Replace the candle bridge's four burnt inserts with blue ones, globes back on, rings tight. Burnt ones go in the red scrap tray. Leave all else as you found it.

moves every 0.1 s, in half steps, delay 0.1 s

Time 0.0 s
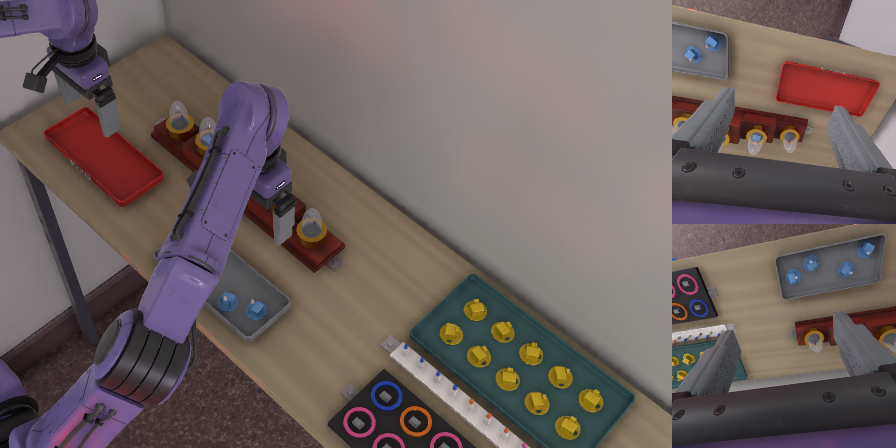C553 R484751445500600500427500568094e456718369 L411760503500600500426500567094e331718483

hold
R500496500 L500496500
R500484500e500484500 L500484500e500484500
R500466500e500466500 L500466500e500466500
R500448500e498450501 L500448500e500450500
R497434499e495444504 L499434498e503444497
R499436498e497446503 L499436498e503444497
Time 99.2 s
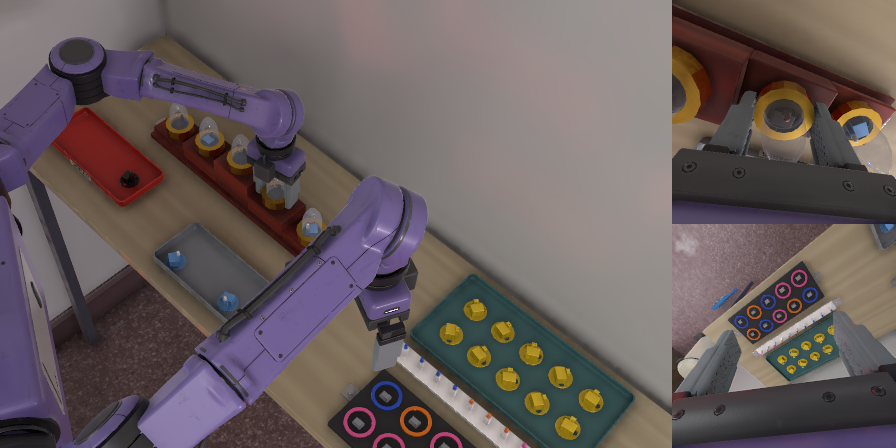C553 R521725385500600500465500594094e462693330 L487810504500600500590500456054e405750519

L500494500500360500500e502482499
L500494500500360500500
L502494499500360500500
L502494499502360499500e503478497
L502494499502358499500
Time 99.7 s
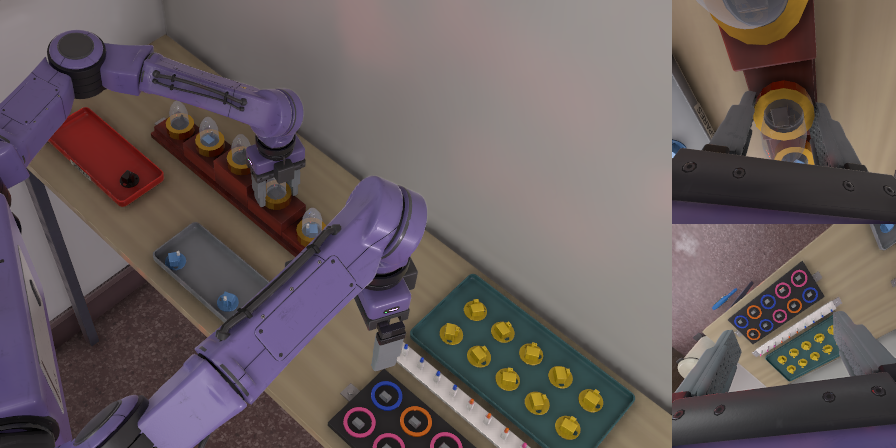C553 R521725385500600500465500594094e462692329 L487810504500600500584500554054e405746519

L502494499500358500500
L502494499500360500500e501474496
L502494499502360499500
L502494499502360499500e503478495
L503494501500360500500
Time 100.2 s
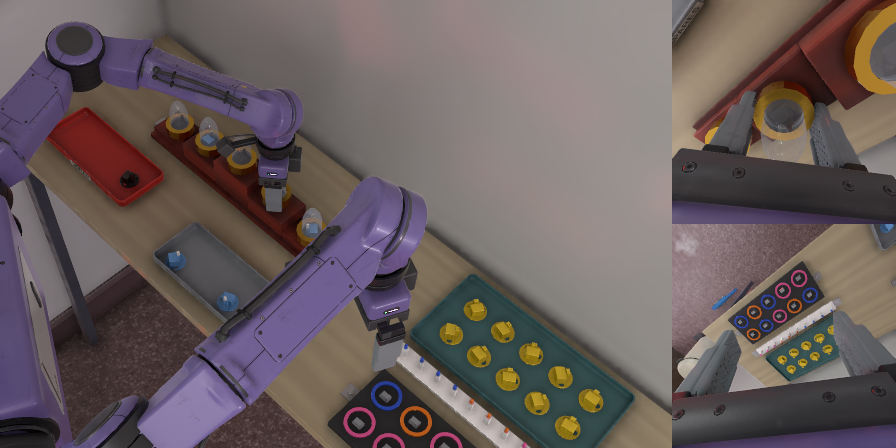C553 R521725384500600500465500594094e462693329 L487810504500600500496500600054e406741518

L503494501500360500500
L503494501500360500500e504472492
L503494501500360500500
L503494501500360500500e504476492
L503494501500368500500
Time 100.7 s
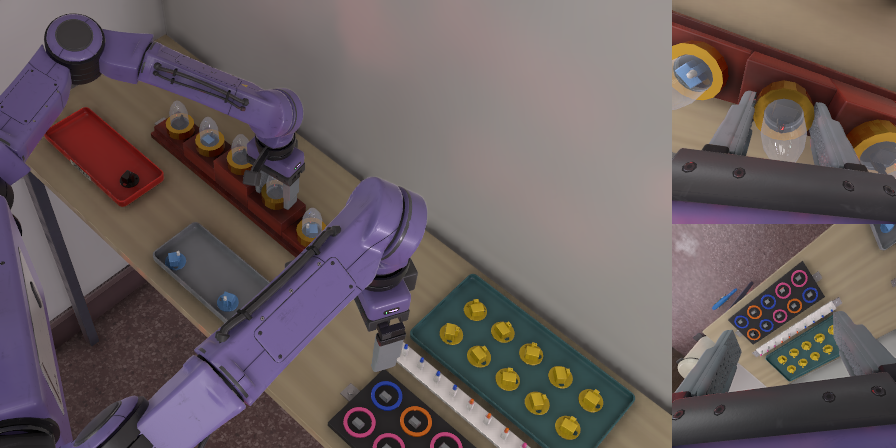C553 R521725384500600500465500594094e462693329 L487810504500600500413500549054e407736517

L503494501500384500500
L503494501500414500500e504482492
L501498502500450500500
hold
hold
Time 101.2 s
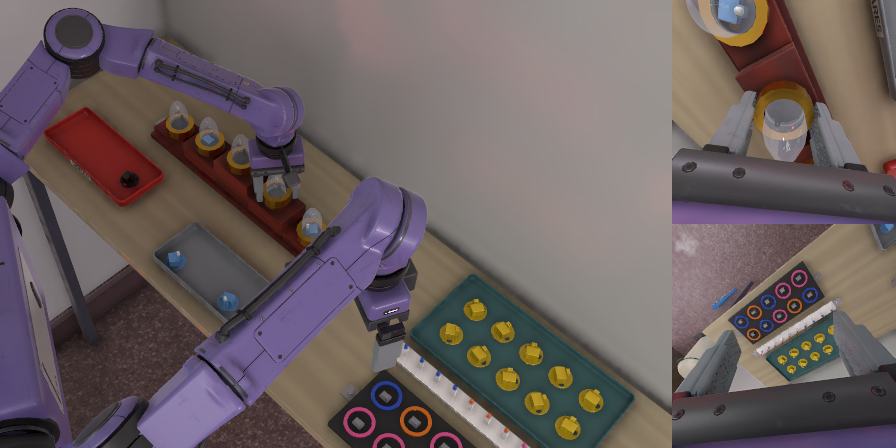C553 R521725384500600500465500594094e462693329 L487809504500600500402500483054e408732515

hold
L500500500
L500500500502500499506
L500502500
L500504500500500500510
L500504500500500500507
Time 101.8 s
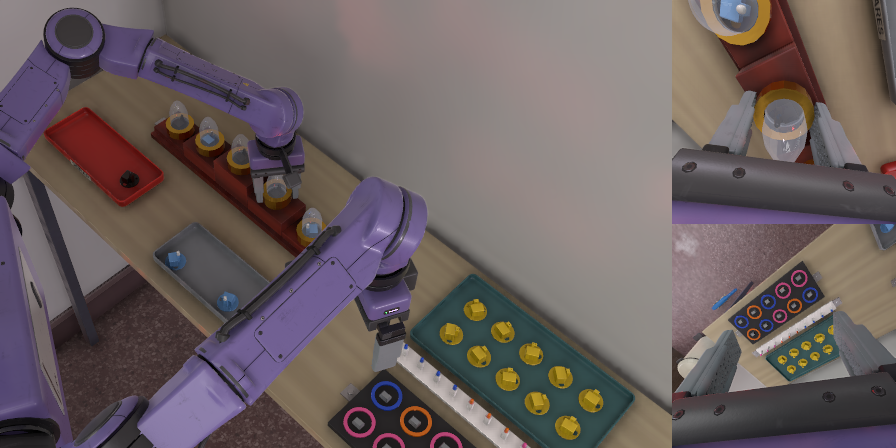C553 R521725384500600500465500594094e462693329 L487810504500600500402500482064e408731515

L500502500
L500488500
L500474500
L499470498
L500474500
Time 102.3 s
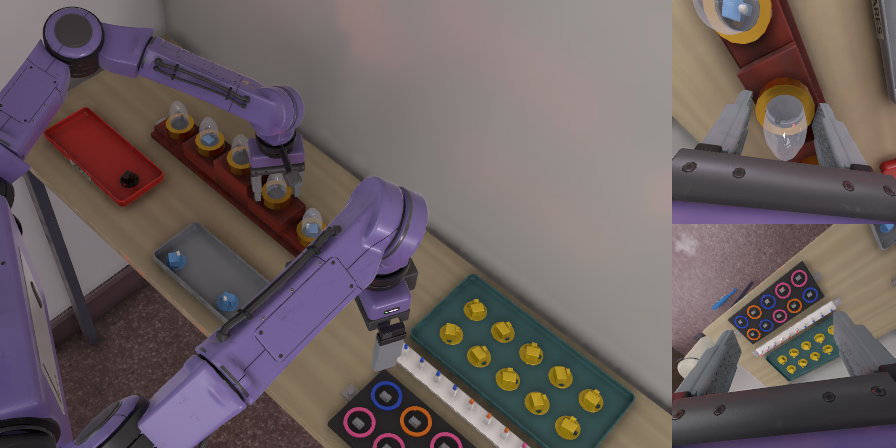C553 R521725384500600500465500594094e462693329 L488808504500600500402500481062e407731515

hold
L500494500
hold
L500500500500500500496
hold
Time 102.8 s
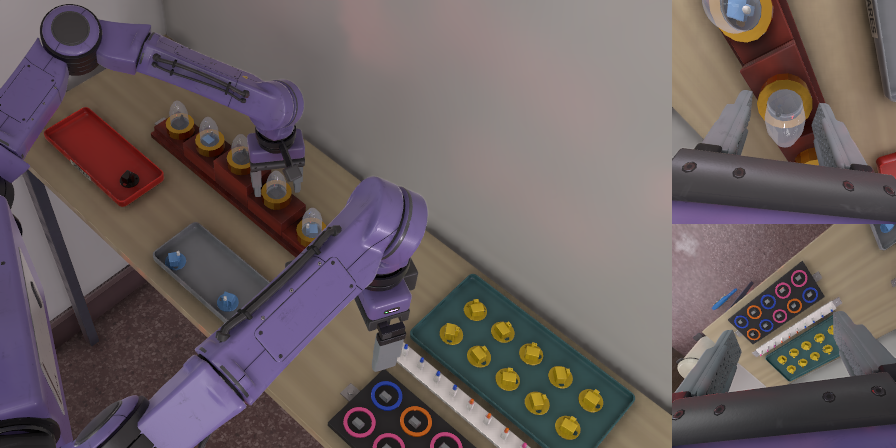C553 R521725384500600500465500594094e462693329 L488805504500600500402500481062e407729515

L500498500500500500496
hold
L500500500500500500496
hold
L500500500500500500496
